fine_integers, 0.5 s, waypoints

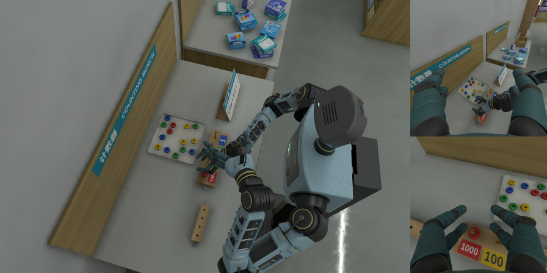R 451 -30 147, 72 19 -67, 25 -97 0, 40, tips 19 -28 131, 19 28 131, -19 29 131, -19 -29 131. L 359 59 574, 47 -82 -33, -88 -48 -7, 112, tips 19 66 131, 19 -66 131, -19 -66 131, -19 66 131. Base. Camera 372 475 1399, 6 -46 -89, -98 -19 3
45075,-3018,14683,-27594,-3498,-12220,3995,1858,-2799,13122,1857,2816,13087,-1857,2881,13106,-1857,-2879,13080,35866,5920,57439,18614,-11648,13737,11170,1856,6611,13103,1857,-6615,13101,-1857,-6615,13101,-1857,6615,13100,0,0,0

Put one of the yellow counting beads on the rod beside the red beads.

56770,-16425,8008,-25199,-9325,-10260,4050,1858,-2776,13138,1857,2794,13117,-1857,2862,13108,-1857,-2855,13079,35903,5767,57427,18620,-11652,13738,11170,1856,6612,13103,1857,-6616,13100,-1857,-6616,13100,-1857,6616,13100,1,-1,4
